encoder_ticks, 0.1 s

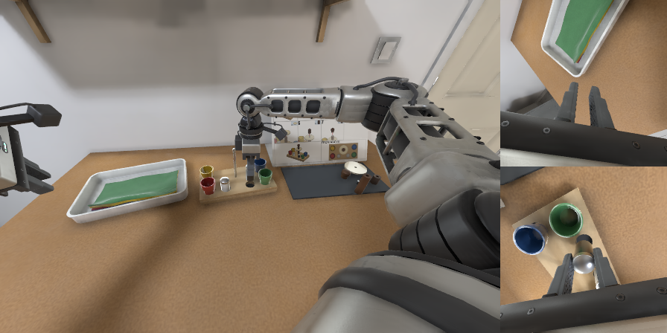R joints 99 59 -101 99 -86 86 -16, 454 -297 98, 0 0 -100, -82 57 0, 29. L joints 119 37 -107 104 -95 73 -21, 522 135 221, 50 0 -87, -87 0 -50, 18. Torso joints 347. Base. Head -35 38. Camera 111 -50 433, 64 -46 -61, -58 -81 0
3178,2715,899,3175,1073,3026,1871,29,3401,2463,831,3234,963,2880,1806,18,347,0,0,2048,1645,2477

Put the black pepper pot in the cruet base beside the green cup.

3164,2715,895,3175,1063,3010,1872,26,3401,2464,831,3234,963,2880,1806,18,347,0,0,2048,1645,2477
